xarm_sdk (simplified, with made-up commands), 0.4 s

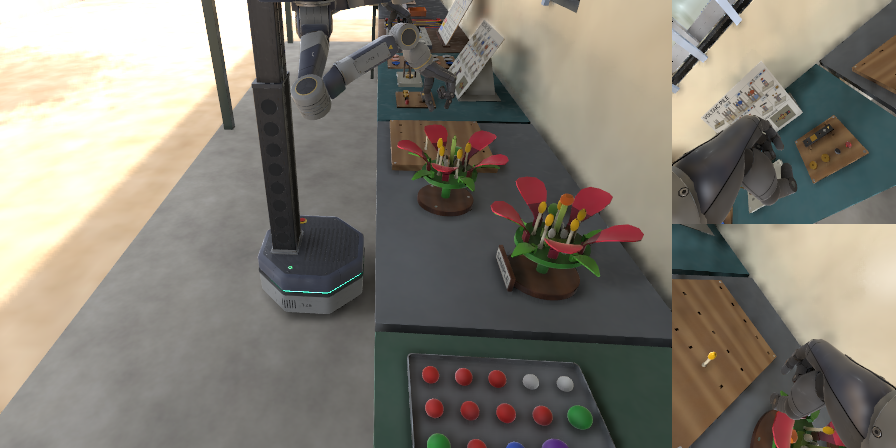R 467 -325 1058, 9 -11 -99, 95 32 5, 19, tips 15 24 124, 15 71 125, 7 43 74, -10 40 66, -22 39 59. L 370 370 1112, -1 0 -100, -100 0 1, 11, tips 17 -28 107, 17 -65 108, 6 -43 74, -10 -40 66, -21 -39 59. Base. Camera 272 -1591 1519, -8 81 -58, 100 9 -2
right.set_servo_cartesian([467.4, -324.8, 1058.4, 176.9, 7.5, 108.0])
right.set_gripper_position(165)
right.move_thumb(15.3, 23.7, 124.3)
right.move_index(15.4, 71.0, 125.1)
right.move_middle(6.6, 43.5, 73.7)
right.move_ring(-9.9, 40.5, 65.6)
right.move_little(-21.8, 39.1, 59.4)
left.set_servo_cartesian([369.6, 369.6, 1111.6, 179.7, 0.0, -90.0])
left.set_gripper_position(100)
left.move_thumb(17.1, -28.1, 106.6)
left.move_index(17.4, -65.5, 107.7)
left.move_middle(6.4, -43.2, 73.6)
left.move_ring(-10.2, -40.2, 65.8)
left.move_little(-20.9, -38.6, 59.1)
base.move(0.0, 0.0, 0.0)

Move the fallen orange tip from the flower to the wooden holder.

right.set_servo_cartesian([473.6, -436.5, 1047.4, 176.1, 15.0, 101.3])
right.set_gripper_position(168)
right.move_thumb(15.3, 23.8, 124.4)
right.move_index(14.8, 71.4, 124.8)
right.move_middle(6.6, 43.7, 73.3)
right.move_ring(-10.0, 40.4, 65.3)
right.move_little(-21.5, 39.1, 59.3)
left.set_servo_cartesian([369.8, 369.5, 1111.8, 179.7, 0.0, -90.0])
left.set_gripper_position(101)
left.move_thumb(17.0, -28.0, 106.6)
left.move_index(18.1, -65.1, 107.7)
left.move_middle(6.4, -43.3, 73.7)
left.move_ring(-10.2, -40.1, 65.8)
left.move_little(-20.5, -38.7, 59.1)
base.move(-0.2, -0.2, 0.0)
